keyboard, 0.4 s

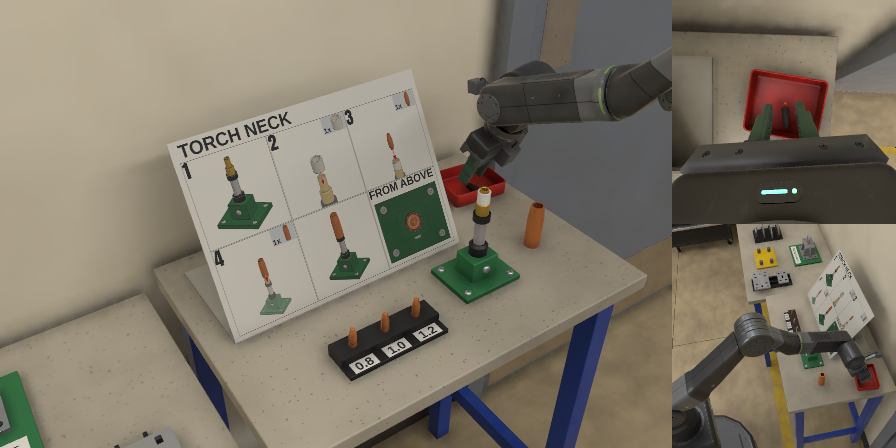R 230 713 1109, -28 91 32, 77 1 64, 30. Camera 1574, -2 60 80, 100 3 0

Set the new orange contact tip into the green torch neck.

> a4 r69 s38 k1 q3 l1
